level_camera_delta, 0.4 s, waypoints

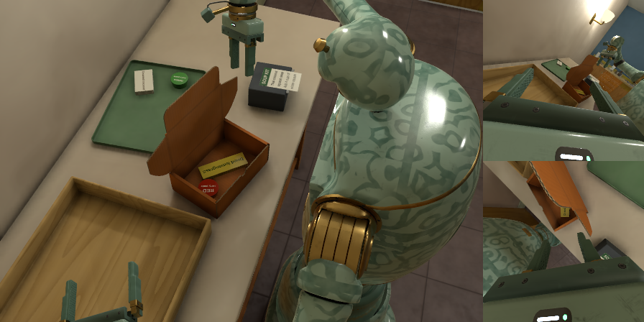R 4 808 856, 0 92 -40, -55 33 77, 53. L -244 802 313, -16 7 98, 94 -28 17, 110. Base. Camera 1071, 0 82 58, 100 0 0

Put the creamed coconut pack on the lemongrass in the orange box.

R427497588498503500500 L500500500 B500500500
